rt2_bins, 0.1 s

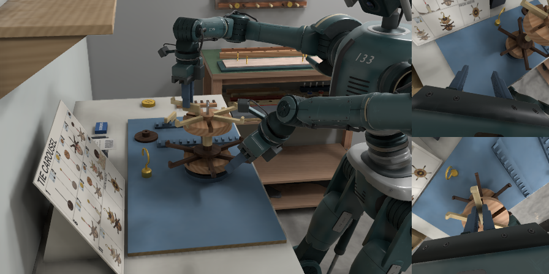R 498 -202 226, 0 -1 -100, -58 -81 0, 11. L 446 113 196, 43 -47 -78, -74 -67 -1, 52. Base. Camera 759 1068 756, -22 -87 -44, -97 24 1

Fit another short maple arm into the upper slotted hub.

0 127 128 127 129 128 127 255 128 128 128 128 128 128 133 128 128 128
